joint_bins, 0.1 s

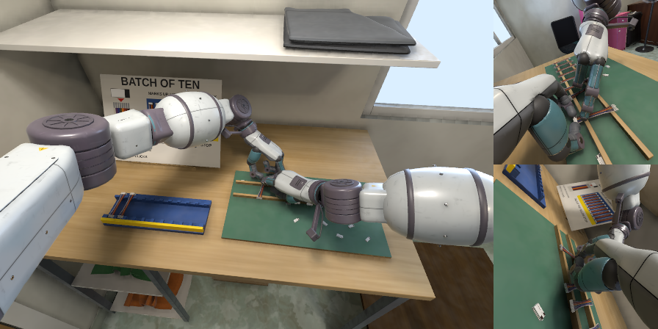R joints 96 55 -106 119 3 -38 54, 671 -129 18, 45 -7 -89, 61 75 25, 0, tips 44 96 117, 40 137 149, 7 50 80. L joints 99 15 -97 57 128 -71 -69, 732 -66 13, -30 2 -95, 23 97 -5, 3, tips 25 -41 132, 27 -73 135, 9 -55 88. Torso joints 468. Base. Head 0 46. Camera 199 0 630, 70 0 -71, 0 -100 0

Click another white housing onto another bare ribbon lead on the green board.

128 128 128 128 128 128 128 0 128 128 128 128 128 128 128 128 128 128 128 128 128 128 128 128 0 128 128 128 128 128 128 128 128 128 128 128 128 128 128 128
